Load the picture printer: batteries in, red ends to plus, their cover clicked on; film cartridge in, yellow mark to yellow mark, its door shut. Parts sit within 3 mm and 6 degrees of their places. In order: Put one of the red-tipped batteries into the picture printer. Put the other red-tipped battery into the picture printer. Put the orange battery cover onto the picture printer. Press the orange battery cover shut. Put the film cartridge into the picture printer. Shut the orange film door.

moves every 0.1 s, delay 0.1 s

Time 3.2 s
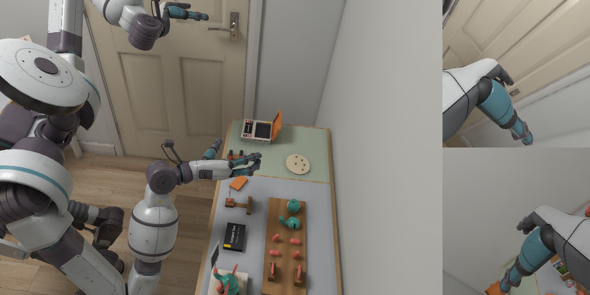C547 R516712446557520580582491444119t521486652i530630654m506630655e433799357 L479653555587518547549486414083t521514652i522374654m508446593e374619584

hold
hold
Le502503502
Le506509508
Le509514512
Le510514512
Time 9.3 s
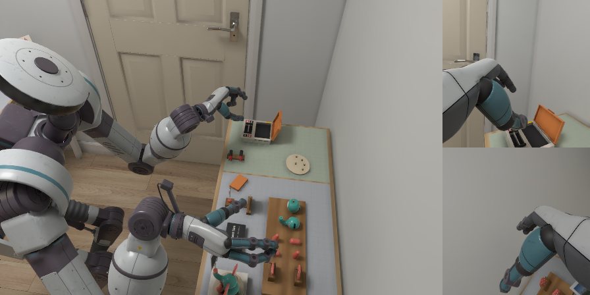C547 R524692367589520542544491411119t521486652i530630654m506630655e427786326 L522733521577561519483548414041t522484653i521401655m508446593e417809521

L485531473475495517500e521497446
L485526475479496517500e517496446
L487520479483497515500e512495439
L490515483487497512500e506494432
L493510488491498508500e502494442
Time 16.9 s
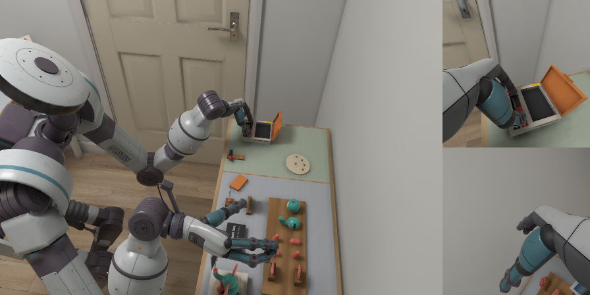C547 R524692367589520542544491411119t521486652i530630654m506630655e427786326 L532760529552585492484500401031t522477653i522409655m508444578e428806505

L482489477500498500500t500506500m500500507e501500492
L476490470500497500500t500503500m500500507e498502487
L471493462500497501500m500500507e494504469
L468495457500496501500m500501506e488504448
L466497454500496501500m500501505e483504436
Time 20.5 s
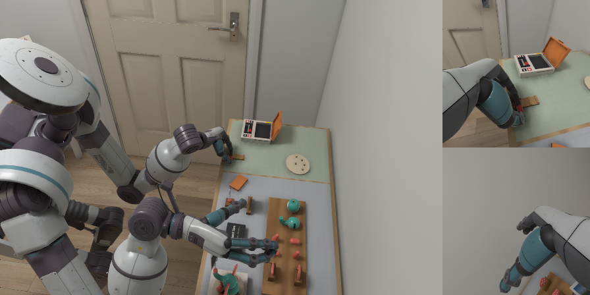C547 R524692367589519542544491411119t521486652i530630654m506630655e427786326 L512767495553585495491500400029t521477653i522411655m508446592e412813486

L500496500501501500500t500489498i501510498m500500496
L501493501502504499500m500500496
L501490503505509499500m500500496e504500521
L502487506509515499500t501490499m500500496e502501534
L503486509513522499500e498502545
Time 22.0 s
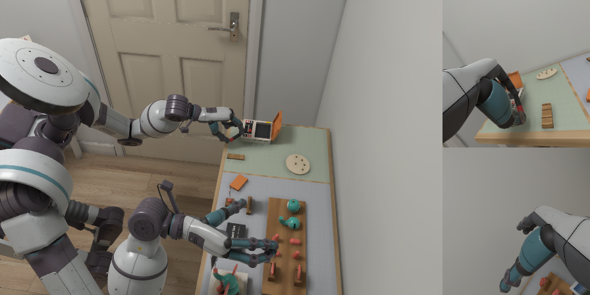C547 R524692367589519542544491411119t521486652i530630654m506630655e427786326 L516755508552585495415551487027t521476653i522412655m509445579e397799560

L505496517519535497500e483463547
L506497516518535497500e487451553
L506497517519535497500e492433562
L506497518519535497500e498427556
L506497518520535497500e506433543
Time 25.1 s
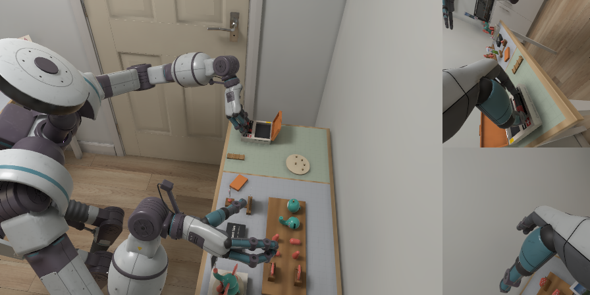C547 R524692367589519542544491411119t521486652i530630654m506630655e427786326 L528762529552585493516499599028t521477653i522412654m509445579e412753597

L500501500t500495499i500504499
L500502500t500499500i500499500
Lt500501500
Li500499500
L500498499t500501500i500499500
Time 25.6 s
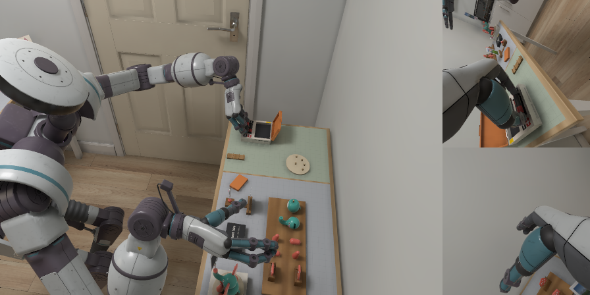C547 R524692367589519542544491411119t521486652i530630654m506630655e427786326 L528762529552585493516499599030t521479653i522411654m509445579e412753597

L500494497499499501500i500499500
L500490491496497504500t501504500i500496500
L500487484493494507500t500503500i499495500m500501505
L500484474490490512500t500501500m500500507
L499484465487486516500t500499500i500497500m500500507
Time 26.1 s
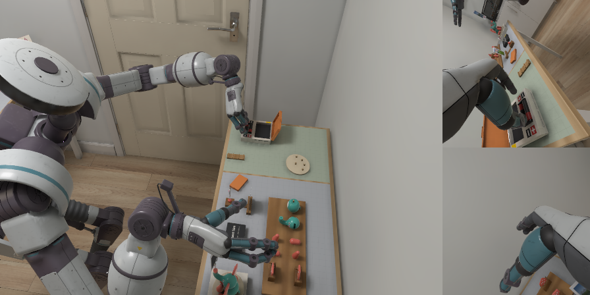C547 R524692367589520542544491411119t521486652i530630654m506630655e427786326 L527758524547588490510506599035t521482653i522406654m509446582e414754596

L499487456484483520500m500500507
L499491450483480524500t500499500i500499500m500500506
L499494447484478526500m500500505
L498497446486478527500
L498500447488477527500
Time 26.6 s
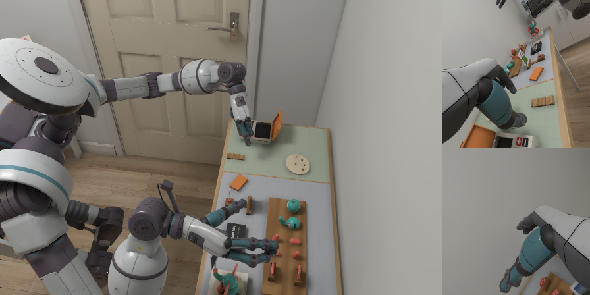C547 R524692367589520541544491410119t521486652i530630654m506630655e427786326 L525753500515596476469528591035t521480653i521404654m509446592e425758588

L498504447489477528500e519508482
L498508448491478528500
L498511450493480528500
L498511457496483525500
L499510465497486521500
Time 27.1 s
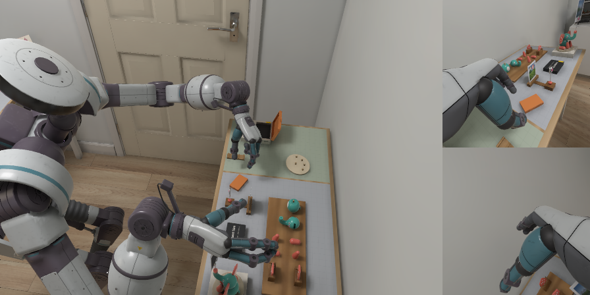C547 R524692367589520541544491410119t521486652i530630654m506630655e427786326 L523756473480590461428514568035t521480653i521404654m509446593e436762577

L499508476498490514500
L499505485499494509500
L499502494500497504500
hold
hold
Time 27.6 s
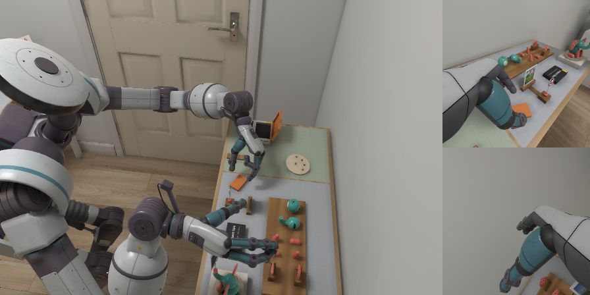C547 R524692367589520542544491411119t521486652i530630654m506630655e427786326 L522758464468584455418500557035t521480653i521404654m509446593e441764571

L500505500
L499511499
L499518499
L499521499
L498519498
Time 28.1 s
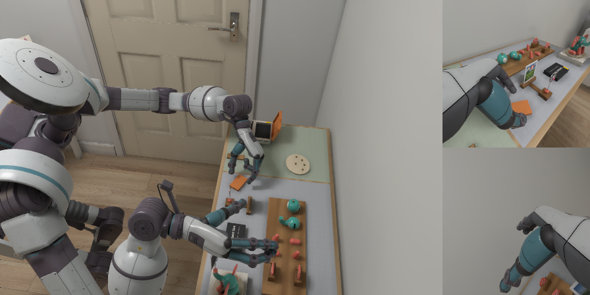C547 R524692367589520542544491411119t521486652i530630654m506630655e427786326 L522763463469584456418500558035t521480653i521404654m509446593e440766571

L498515498500501500500
L499508498
L499505499
hold
L500502500
hold
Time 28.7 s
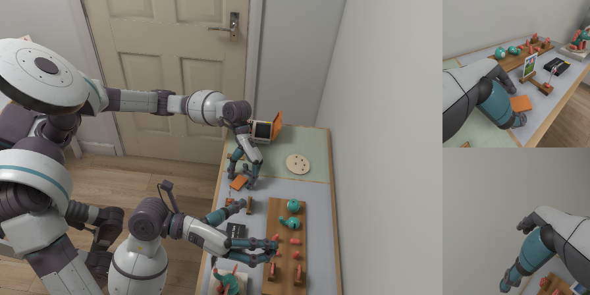C547 R524692367589519542544491411119t521486652i530630654m506630655e427786326 L521769463468584456419500558035t522480653i521404654m509446593e437769570

hold
Lt500498500i500501500
Lt499495500i500505500
hold
Lt499495500i500504500
Lt499495500i500504501
Li500504500
Lt499495500i501505500
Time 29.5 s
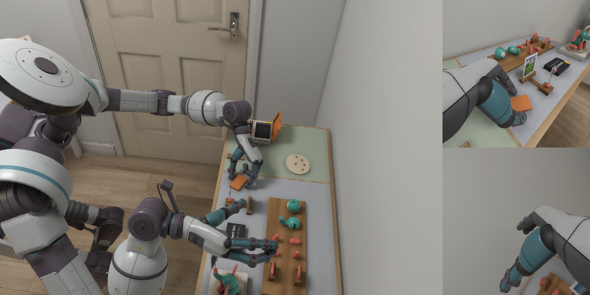C547 R524692367589519542544491411119t521486652i530630654m506630655e427786326 L521769463468584456419500558028t522476654i522410655m509446593e438769570

Lt499495500i501507500
Lt499494499
Lt499493499i501506500
Lt499496499i500503499
Lt499494499i500505499m500500497
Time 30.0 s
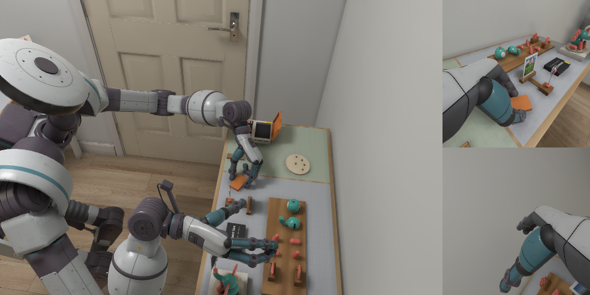C547 R524692367589519542544491411119t521486652i530630654m506630655e427786326 L521769463468584456419500558021t523472654i523416655m509446593e438769570

L500501500m500501496
L500499501t499493499i501506499m500500496
L500495503500499499500m500500496
L501489509500498499500t500495499i501505499m500500496
L503483517500496500500m500500497
L505479529500494500500
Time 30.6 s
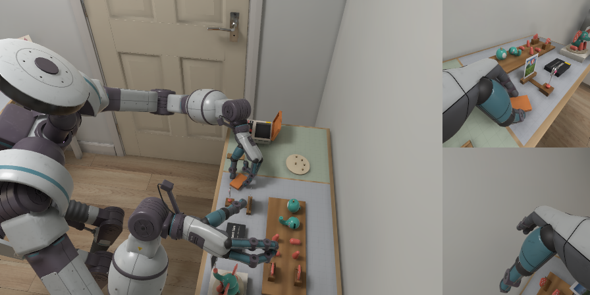C547 R524692367589520542544491411119t521486652i530630654m506630655e427786326 L521767464469584456418500557020t521471653i523416655m509446586e437768571

L506478538500492500500
L507480547500491500500
L507483552500490500500
L508488555500489500500e475482529
L508491556500489500500
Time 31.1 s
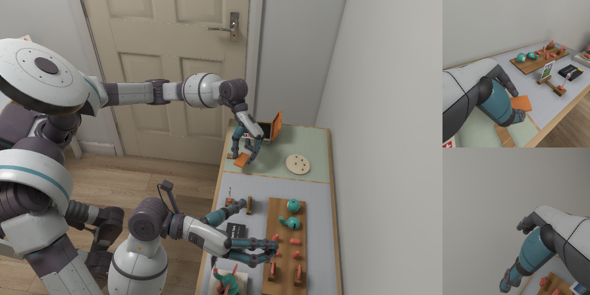C547 R524692367589519542544491411119t521486652i530630654m506630655e427786326 L525757484476584452411501545020t522471653i523417655m509446585e430761582

L509494557500489500500
L508498556500489500500
L508499555500490500500
L508500554501490500500
L507500547501491500500
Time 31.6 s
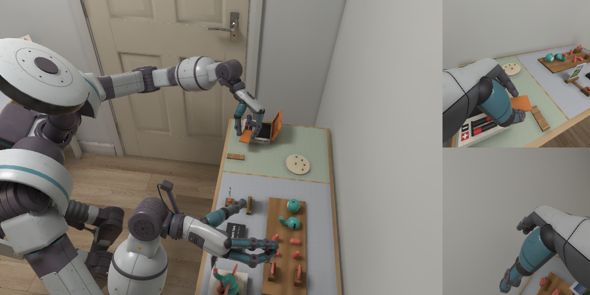C547 R524692367589519542544491411119t521486652i530630654m506630655e427786326 L529754512486584447404501527020t522471653i523417655m509446585e417754594

L506501538501492500500
L504500526500495500500
L502500517500497500500
L501500508
hold
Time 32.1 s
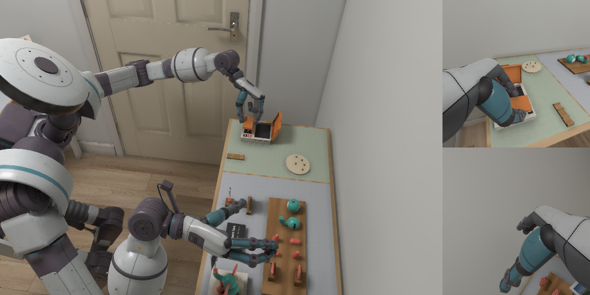C547 R524692367589519542544491411119t521486652i530630654m506630655e427786326 L532754529492584446401501516020t522471653i523417655m509446585e410750599

hold
hold
L500503500
L501505500500499501500
L501509500
L501512500500499501500
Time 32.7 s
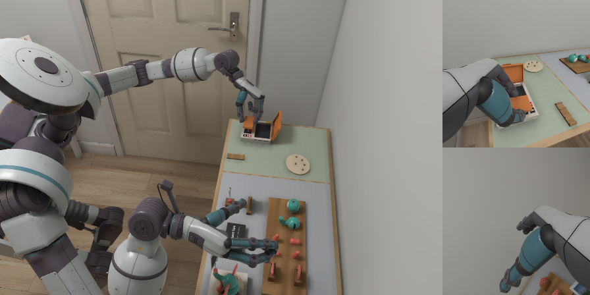C547 R524692367589519542544491411119t521486652i530630654m506630655e427786326 L532755530492584446401500515020t522471653i523417655m509446585e409750600

L500513500
L500512500
L500509500
L500507500
L500504500
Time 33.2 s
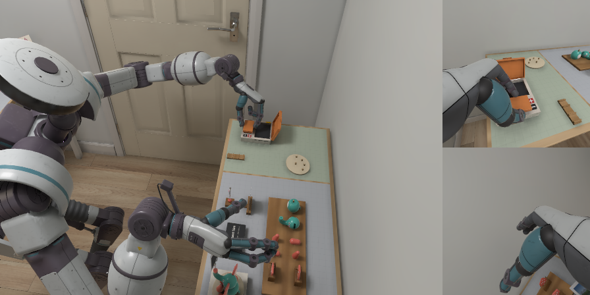C547 R524692367589520542544491411119t521486652i530630654m506630655e427786326 L532760530492584446401500514020t522472653i523417655m509446585e408752599

L500503500
hold
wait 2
L500502499t501497500i500502500
Lt501500500i500500501
Lt500501500i500499500
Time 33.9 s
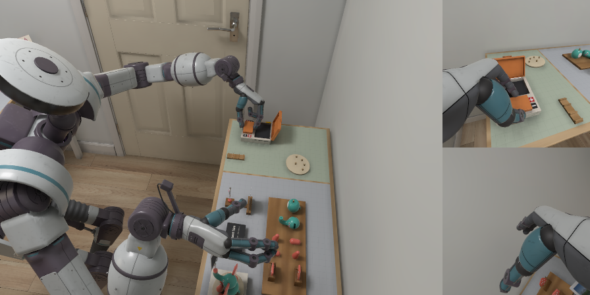C547 R524692367589519542544491411119t521486652i530630654m506630655e427786326 L532761530492584446401500514021t522472653i523416655m509446585e408752599

L500500500
L500496500t500501500i500499499
L499490500502500500500t500501500
L493487500509500499500t499505500i499495500
L486487500517500498500t499507500i498491500m500500504
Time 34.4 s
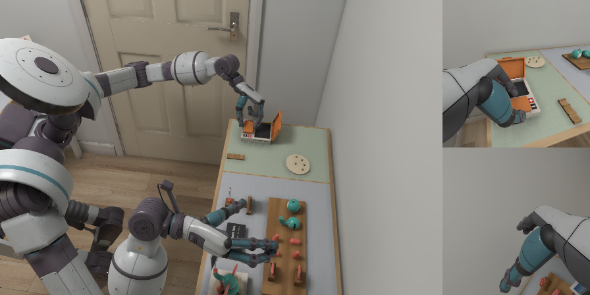C547 R524692367589520542544491411119t521486652i530630654m506630655e427786326 L532759530492585448401499514024t522474654i523414655m509446585e408751599

L480491500524500496500i499491500m500500506
L478496500527500496500m500500506
L482503500521500497500t500500499
L489508500513500498500t500499500m500500502
L495513500506501500500
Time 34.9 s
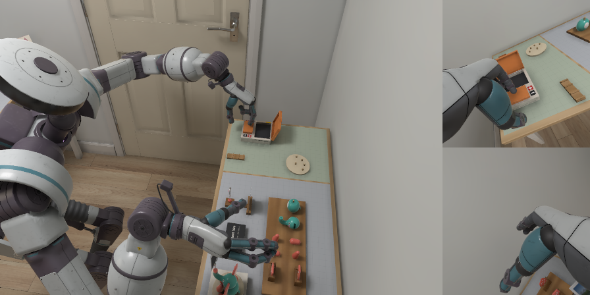C547 R524692367589519542544491411119t521486652i530630654m506630655e427786326 L523758531497598482401500513034t521480653i522404655m509446592e407742604

L498513500
L500515500i500501500
L500517500500500502500i500502500
hold
hold
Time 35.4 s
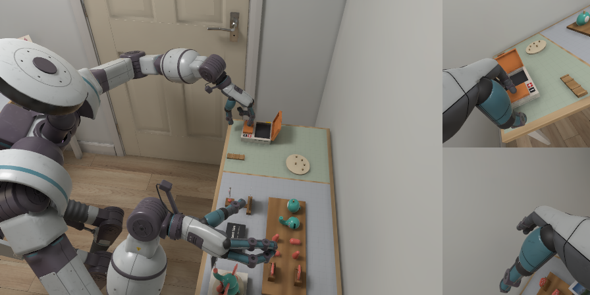C547 R524692367589519542544491411119t521486652i530630654m506630655e427786326 L523760531501599486401503514034t521479654i522404654m509446592e406742604

hold
L500512500t500504500i499498500
L500508499t500508500i499493500
L500500496500501504500t500510500i499488500
L501490491500503503500t500511500i500483500e514498496
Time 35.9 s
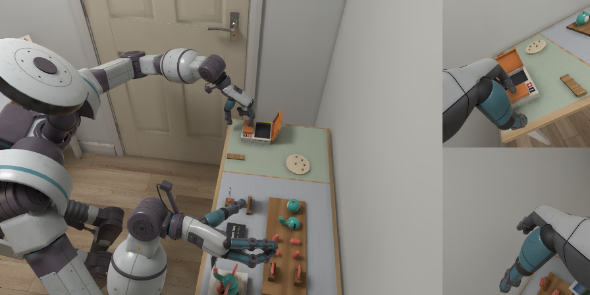C547 R524692367589519542544491411119t521486652i530630654m506630655e427786326 L522760531500599486401503514040t521485654i521403654m509446592e405742604

L501478480501507501500t500511500i500480500
L499469470501511499500t500511500i501489500
L497468460501514498500t500511500i500494500
L497470453500517497500t500510499i500496500
L497473448501519496500
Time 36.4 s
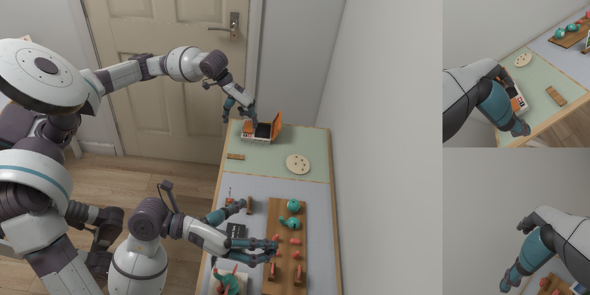C547 R524692367589519541544491410119t521486652i530630654m506630655e427786326 L522748518499599488405503531069t521502654i521380654m509446593e415742601

L497476445501520496500t500503500
L496481443501519496500
L496486442501519496500
L496492441501519496500
L496495440501520497500
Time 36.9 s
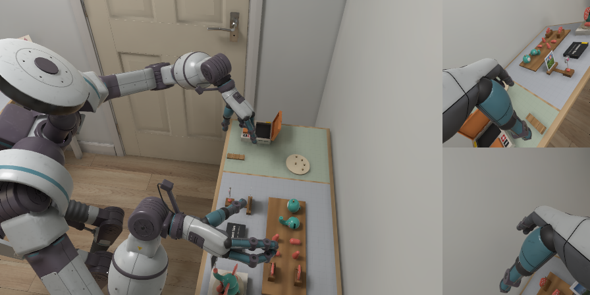C547 R524692367589520541544491410119t521486652i530630654m506630655e428786326 L520738490503599490421508561075t521507653i521377654m509446593e435746588

L495498440501520497500
L495499439502519496500
L495500440502519496500
L496500440502519496500
L496500440502520497500
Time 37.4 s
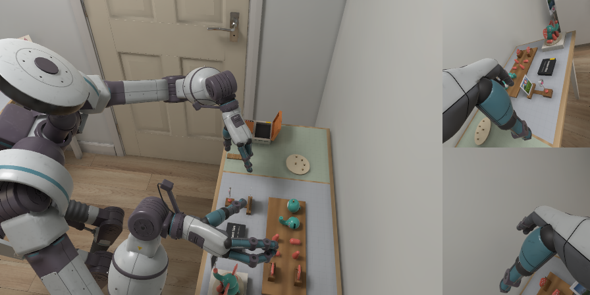C547 R524692367589520541544491410119t521486652i530630654m506630655e428786326 L518737459506600493447509584075t521507653i521377654m509446593e454749569

L495500439502520497500
L495499439502519497500e530494455
L495500440502519497500
L495501441502519497500
L495505442502519497500
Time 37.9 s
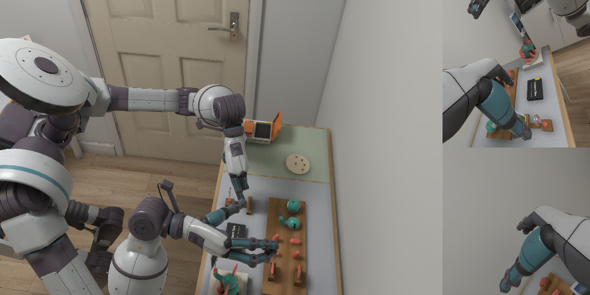C547 R524692367589520541544491410119t521486652i530630654m506630655e427786326 L516737429509599495479507598075t521507653i521377654m509446593e470747546

L495513448503519497500
L496520456503519497500
L497526469502516497500
L498527479502513498500
L498524490501510498500
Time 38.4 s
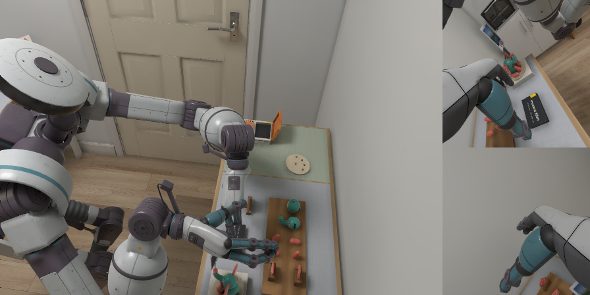C547 R524692367589520541544491410119t521486652i530630654m506630655e427786326 L514746407512599497511502599075t521507653i521377654m509446593e478747525

L499517496501506499500
L500509499
L500502500500501500500
L500500500
hold
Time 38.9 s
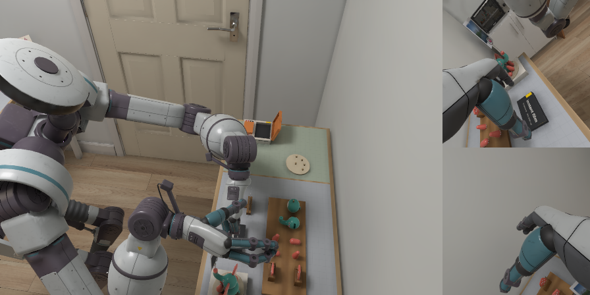C547 R524692367589520542544491411119t521486652i530630654m506630655e427786326 L514752405513599497519500598075t521507653i521377654m509446593e477749522

hold
L500503500
L500508501
L501517501500499500500
L502523501
L502526501500499500500
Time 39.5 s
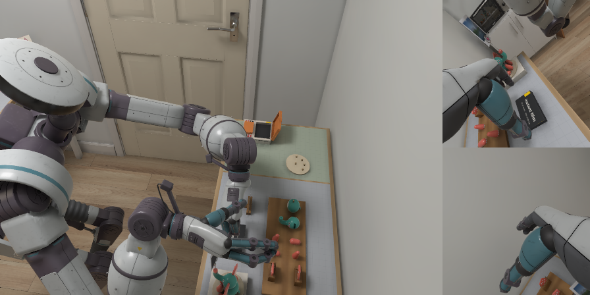C547 R524692367589519542544491411119t521486652i530630654m506630655e427786326 L514755405513599497518500598075t521507653i521377654m509446593e476751523

L502524501500499499500
L501520501
L501514500
L501508500
L501505500
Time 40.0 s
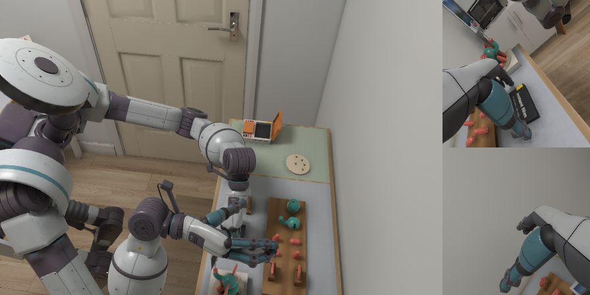C547 R524692367589520542544491411119t521486652i530630654m506630655e427786326 L515766405514599497517500599075t521507653i521377654m509446593e473757524

hold
L500501500
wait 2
Lt500497500i500504500
Lt500496500i500506500
Lt500496500i500505500
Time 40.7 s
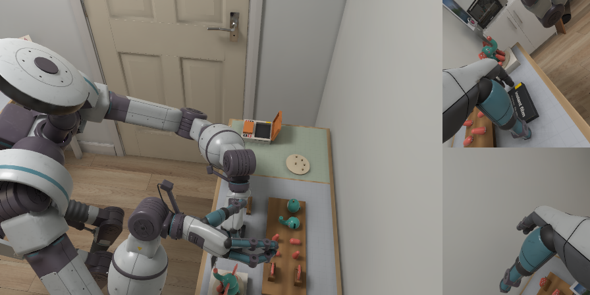C547 R524692367589519542544491411119t521486652i530630654m506630655e427786326 L515767405514599497517500599071t521505654i521380655m509446593e473758524

Lt500496500i500505500
Lt500496500i500505500
Lt500496500i500505500
Lt500497500i500505500
Lt500501500i500501500
Lt500497500i501504500m500500499
Lt500492501i501508501m500500497
Lt500489501i501510501m500501496
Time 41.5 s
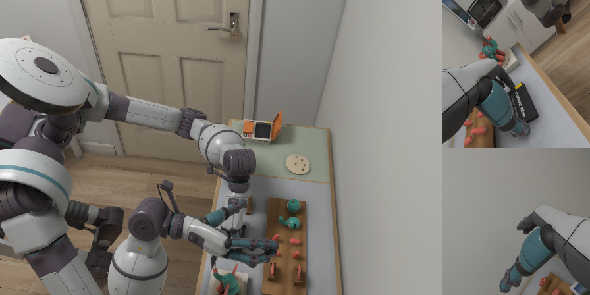C547 R524692367589519542544491411119t521486652i530630654m506630655e427786326 L515767405514599497517500599061t522499653i521389654m509446592e473758524

Lm500500496
L500498500500499500500t500489500i500511500m500500496
L500494500m500500496
L500486501500495500500m500500496
L500475501500490500500m500500496
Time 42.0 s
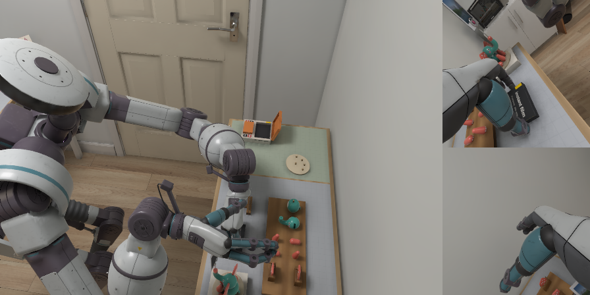C547 R524692367589520542544491411119t521486652i530630654m506630655e427786326 L515767405514599498516500599059t521498653i521390655m509446586e473757524

L501464504500483500500e508482505
L502455509500476500500t501489501m500500497
L504452517500470500500
L505454526500466500500m500499498
L507461536500464500500
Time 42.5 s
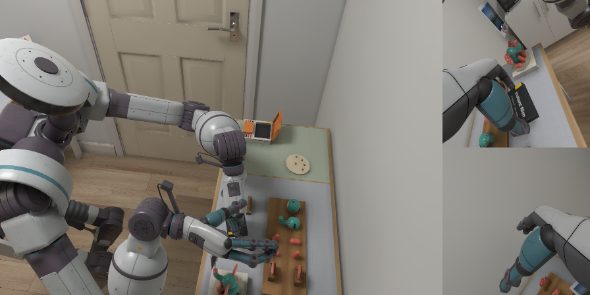C547 R524692367589519542544491411119t521486652i530630654m506630655e427786326 L516748409514599502483500599059t522498653i521391655m509446581e476749527

L509471545501463500500m500498498
L510481551501463500500
L511489555501463500500
L511495557501464500500
L512498558501464500500e491484534
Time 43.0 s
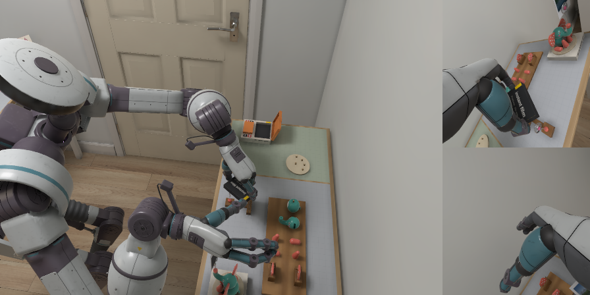C547 R524692367589519542544491411119t521486652i530630654m506630655e427786326 L520735432510599510427500568060t522498653i521391655m509444578e475741539

L512500558501464500500e491466543
L512500559502463500500e491451546
L512500559502463500500e490448542
L512501559501464500500e488449538
L512503559501464500500e487451533
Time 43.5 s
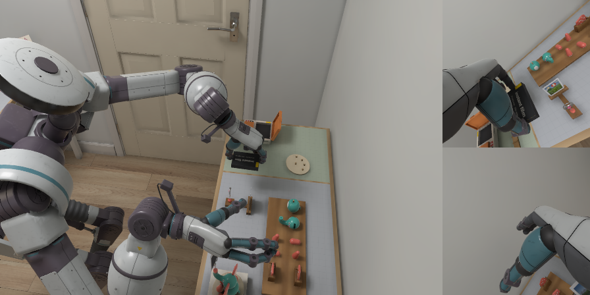C547 R524692367589519542544491411119t521486652i530630654m506630655e427786326 L526734462502599514401501511060t522498653i521391655m509444578e470725559

L513504559501464500500e487453527
L512506558501464500500e487456522
L512509557501463500500e488460518
L511514556501463500500e489464514
L511518555501464500500t499489501e491468509
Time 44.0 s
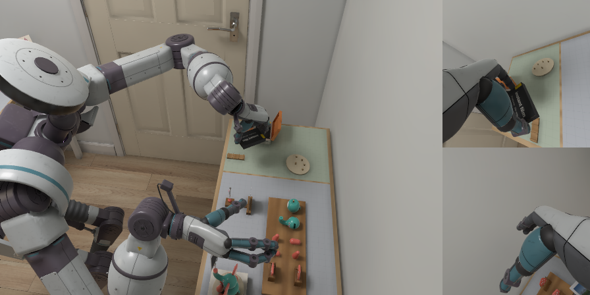C547 R524692367589519542544491411119t521486652i530630654m506630655e427786326 L531737492493599513414501449060t522498653i521391655m509444578e463702573

L511522554501464500500e492471507
L511524553501464500500e494473504
L510525548501467500500e498477499
L509523540501472500500e499481498
L506519530501479500500e502485495
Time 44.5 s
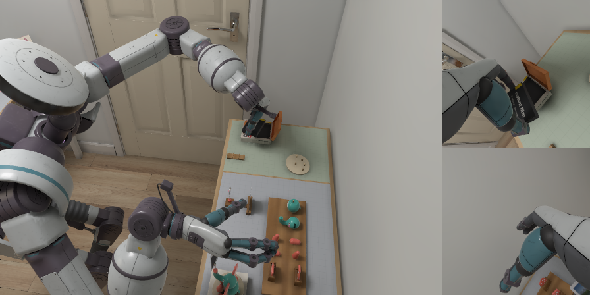C547 R524692367589520542544491411119t521486652i530630654m506630655e427786326 L536748519487599506461501408060t521498654i521391655m509444578e459688577

L503512520501485500500e500490498
L502506511500492500500e501495498
L501503504500497500500e501496498
Le501500499
L500498499
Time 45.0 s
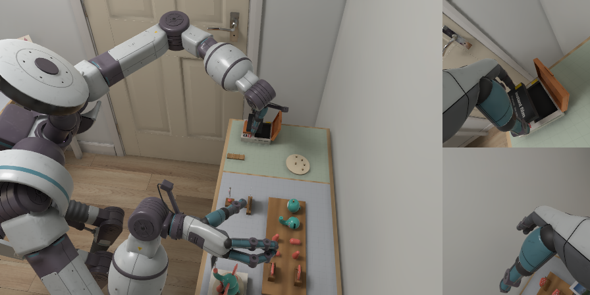C547 R524692367589520542544491411119t521486652i530630654m506630655e428786326 L538755529485599503484501401060t521498654i521391655m509444578e459684576

hold
L504500499500500501500e503494495
L510504499499500504500e509490488
L515506498498500506500e512485481
L518510498498500507500e514488479
